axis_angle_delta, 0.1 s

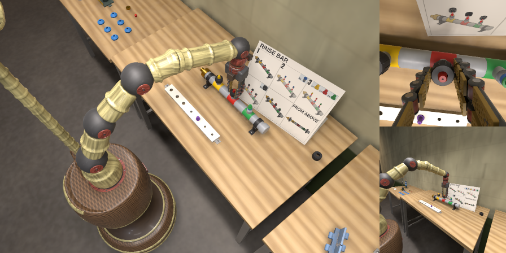R 728 -93 117, 0 0 -100, 19 -98 0, 36. Base. Camera 163 -658 1208, 23 43 -87, 81 -58 -7

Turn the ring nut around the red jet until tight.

position: 0.0 0.0 0.0; rotation: -0.06 -0.04 -1.00 6.5; gripper: 5.0
base: 0.0 0.0 0.0
